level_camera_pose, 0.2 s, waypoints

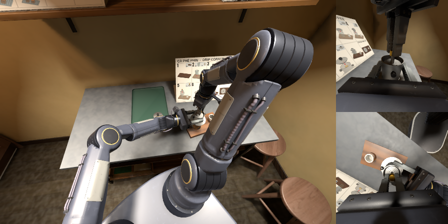R 176 592 457, 0 100 0, -69 0 -72, 16. L 174 639 457, 96 7 26, 26 -1 -97, 55. Base. Camera 765, 0 80 61, 100 0 0
R544648364500600500431500428016 L544660364596507526526499403055 B500500500

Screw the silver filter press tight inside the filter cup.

R544649364500600500431500428011 L544660364596507526526499403049
